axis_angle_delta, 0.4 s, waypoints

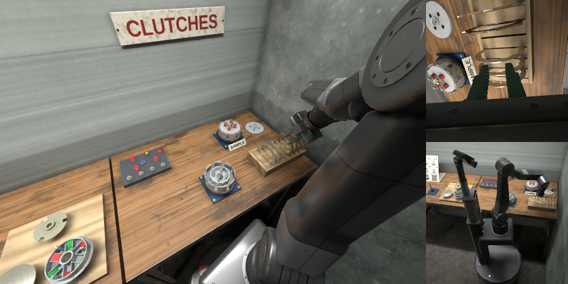R 426 223 1025, 8 38 -92, -27 -88 -39, 23. Base. Head 50 45. Camera -117 63 1476, 45 54 -71, 77 -64 0

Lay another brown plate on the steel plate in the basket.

position: 3.9 -1.0 -0.5; rotation: -0.29 -0.96 0.04 11.1; gripper: 2.4
